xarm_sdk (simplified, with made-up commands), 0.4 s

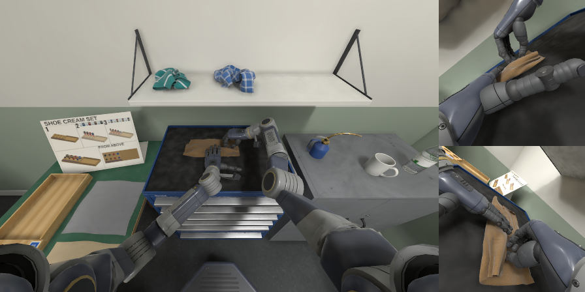R 664 -45 979, 7 34 -94, 24 91 35, 6, tips 15 36 124, 21 57 126, 4 57 125, -12 57 122, -28 59 109. L 579 7 925, 41 -8 -91, -91 -4 -41, 96, tips 122 -2 32, 27 -144 96, 4 -154 102, -18 -146 97, -40 -124 84. Base. Head 0 46. Camera 114 0 1549, 70 0 -72, 0 -100 0
right.set_servo_cartesian([663.7, -45.4, 979.2, 159.8, -0.9, 165.4])
right.set_gripper_position(51)
right.move_thumb(15.0, 36.4, 124.5)
right.move_index(20.9, 57.1, 125.8)
right.move_middle(3.7, 57.2, 125.0)
right.move_ring(-12.3, 57.0, 121.8)
right.move_little(-27.5, 59.2, 108.8)
left.set_servo_cartesian([578.5, 7.5, 924.8, -155.7, -4.8, -89.9])
left.set_gripper_position(850)
left.move_thumb(122.3, -2.0, 31.9)
left.move_index(27.3, -144.3, 95.7)
left.move_middle(4.4, -153.7, 101.8)
left.move_ring(-17.6, -145.7, 96.6)
left.move_little(-40.0, -123.6, 84.3)
base.move(0.0, 0.0, 0.0)
head.move(0.1, 45.7)

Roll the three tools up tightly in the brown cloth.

right.set_servo_cartesian([672.7, -57.1, 991.2, 159.8, -0.9, 164.7])
right.set_gripper_position(58)
right.move_thumb(14.8, 36.1, 124.2)
right.move_index(20.9, 57.2, 125.9)
right.move_middle(3.7, 57.4, 125.8)
right.move_ring(-12.3, 56.9, 121.8)
right.move_little(-27.4, 59.9, 108.8)
left.set_servo_cartesian([595.1, 7.9, 921.8, -156.0, -4.9, -89.9])
left.move_thumb(122.1, -0.3, 30.9)
left.move_index(27.2, -143.8, 96.3)
left.move_middle(4.4, -153.3, 102.2)
left.move_ring(-18.1, -144.5, 97.6)
left.move_little(-40.1, -122.2, 86.0)
base.move(-0.1, 0.0, 0.0)
